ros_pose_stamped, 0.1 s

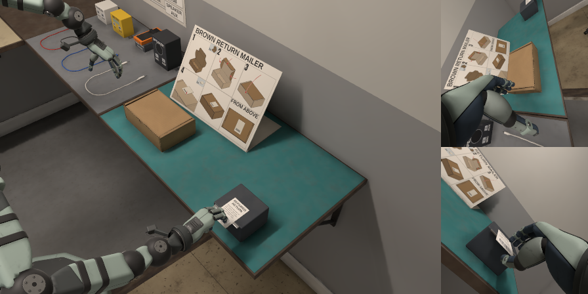R 501 -492 948, 64 1 -77, 77 0 64, 30, tips 13 18 104, 17 60 105, 3 61 105, -11 61 102. L 562 170 1056, -10 11 -99, -64 75 15, 81, tips 12 10 103, 18 -89 104, 3 -90 105, -11 -90 102. Base. Camera 110 -966 1868, 46 53 -72, 76 -65 1
right_pose: {position: {x: 0.5009, y: -0.4923, z: 0.9483}, orientation: {x: 0.662, y: 0.666, z: 0.244, w: 0.240}}
right_gripper: {position: 0.0297}
right_thumb: {thumb_x: 0.0125, thumb_y: 0.0184, thumb_z: 0.1044}
right_index: {index_x: 0.0174, index_y: 0.0602, index_z: 0.1054}
right_middle: {middle_x: 0.0030, middle_y: 0.0611, middle_z: 0.1052}
right_ring: {ring_x: -0.0108, ring_y: 0.0610, ring_z: 0.1023}
left_pose: {position: {x: 0.5620, y: 0.1700, z: 1.0562}, orientation: {x: 0.345, y: -0.936, z: -0.070, w: 0.026}}
left_gripper: {position: 0.0806}
left_thumb: {thumb_x: 0.0122, thumb_y: 0.0103, thumb_z: 0.1029}
left_index: {index_x: 0.0182, index_y: -0.0889, index_z: 0.1043}
left_middle: {middle_x: 0.0034, middle_y: -0.0901, middle_z: 0.1054}
left_ring: {ring_x: -0.0105, ring_y: -0.0899, ring_z: 0.1022}
base: {forward: 0.0000, left: 0.0000, turn_left: 0.000}

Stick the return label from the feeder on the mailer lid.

right_pose: {position: {x: 0.5176, y: -0.4908, z: 0.9430}, orientation: {x: 0.662, y: 0.667, z: 0.244, w: 0.240}}
right_gripper: {position: 0.0295}
right_thumb: {thumb_x: 0.0125, thumb_y: 0.0179, thumb_z: 0.1045}
right_index: {index_x: 0.0174, index_y: 0.0599, index_z: 0.1049}
right_middle: {middle_x: 0.0029, middle_y: 0.0617, middle_z: 0.1053}
right_ring: {ring_x: -0.0109, ring_y: 0.0614, ring_z: 0.1022}
left_pose: {position: {x: 0.5616, y: 0.1702, z: 1.0566}, orientation: {x: 0.345, y: -0.936, z: -0.070, w: 0.026}}
left_gripper: {position: 0.0805}
left_thumb: {thumb_x: 0.0123, thumb_y: 0.0102, thumb_z: 0.1030}
left_index: {index_x: 0.0182, index_y: -0.0882, index_z: 0.1049}
left_middle: {middle_x: 0.0041, middle_y: -0.0905, middle_z: 0.1054}
left_ring: {ring_x: -0.0106, ring_y: -0.0901, ring_z: 0.1021}
base: {forward: -0.0002, left: 0.0000, turn_left: 0.000}
